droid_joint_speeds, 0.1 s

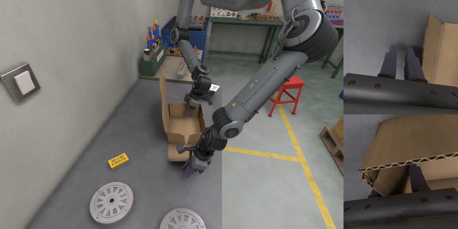R joints 14 3 -89 73 20 -85 101, 249 37 27, 26 -26 -93, 57 82 -6, 32. L joints 57 49 -117 69 -13 3 -101, 472 367 39, 29 -24 -93, -57 -82 4, 19. Torso joints 623. Base. Camera 750 712 671, -41 -67 -62, -86 52 0

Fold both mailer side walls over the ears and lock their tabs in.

[-0.02, -0.01, 0.00, -0.05, 0.00, 0.04, 0.00, 0.66, -0.08, -0.02, 0.05, 0.11, 0.01, -0.15, 0.00, 0.46, 0.013, 0.000, 0.000, 0.00]
